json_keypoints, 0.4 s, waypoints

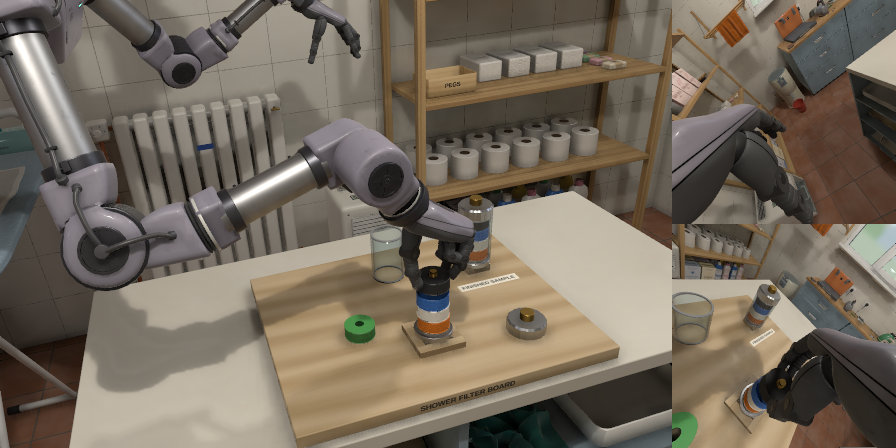R 505 -354 139, 0 0 -100, 97 26 0, 40, tips 15 18 124, 23 74 125, 5 72 125, -12 42 56, -28 39 51. L 592 425 295, 0 0 -100, -100 0 0, 96, tips 15 12 123, 26 -105 124, 5 -106 125, -16 -106 122, -40 -102 103. Base. Camera 212 -986 593, 21 86 -47, 96 -28 -8
{"right": {"points": [504.7, -353.6, 259.4, 475.5, -361.8, 139.5, 533.7, -346.2, 139.4], "thumb": [14.9, 17.7, 124.2], "index": [22.9, 73.6, 125.3], "middle": [5.0, 72.4, 125.0], "ring": [-11.7, 42.0, 55.9], "little": [-27.6, 39.4, 51.1]}, "left": {"points": [592.5, 424.8, 415.0, 534.4, 424.7, 295.1, 650.4, 424.8, 295.0], "thumb": [15.0, 12.0, 123.1], "index": [25.9, -105.4, 124.4], "middle": [5.0, -106.2, 125.3], "ring": [-16.1, -106.3, 121.7], "little": [-39.7, -102.0, 103.2]}, "base": [0.0, 0.0, 0.000]}

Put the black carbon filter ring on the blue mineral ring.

{"right": {"points": [504.4, -354.5, 250.8, 474.5, -362.0, 130.7, 534.8, -345.9, 130.9], "thumb": [14.9, 16.6, 124.2], "index": [22.9, 74.6, 125.3], "middle": [5.0, 73.4, 125.0], "ring": [-11.5, 41.6, 56.6], "little": [-27.3, 39.1, 51.8]}, "left": {"points": [592.5, 424.7, 415.0, 534.4, 424.6, 295.1, 650.4, 424.6, 295.0]}}
